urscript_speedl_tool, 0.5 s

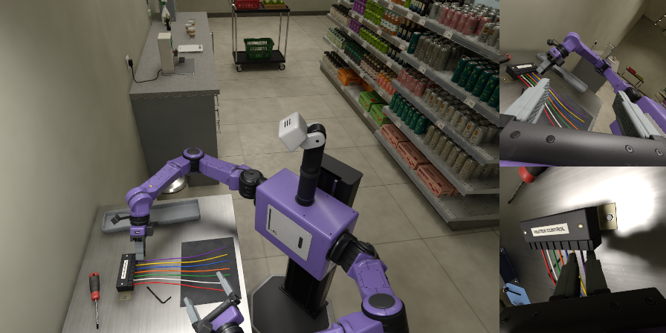R -382 981 682, -2 87 -48, -13 48 87, 14. L -103 773 432, -49 7 87, 79 -40 48, 94. Base. Camera 1044, 1 63 77, 100 -2 0

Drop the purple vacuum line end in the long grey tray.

speedl(in_tool([-0.001, 0.000, 0.020, 0.00, 0.00, 0.00]), a=5) # right
rq_move(219) # right
speedl(in_tool([0.000, 0.000, 0.000, 0.00, 0.00, 0.00]), a=5) # left
rq_move(0) # left
set_base([0.000, 0.000, 0.000])
